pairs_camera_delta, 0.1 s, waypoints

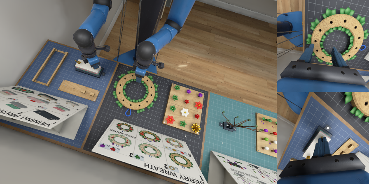R -248 -150 755, -9 33 94, 48 84 -25, 3. L 11 -94 737, -9 33 94, -30 89 -35, 60. Base. Camera 758, 9 -33 -94

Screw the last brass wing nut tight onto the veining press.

R: position x=+0 y=-1 z=+3 rotation rx=-1.7 ry=+6.5 rz=+18.3 grip=-3 | L: position x=+0 y=+1 z=+0 rotation rx=-0.2 ry=-0.1 rz=-0.4 | base forward=+0 left=+0 turn_left=+0.0
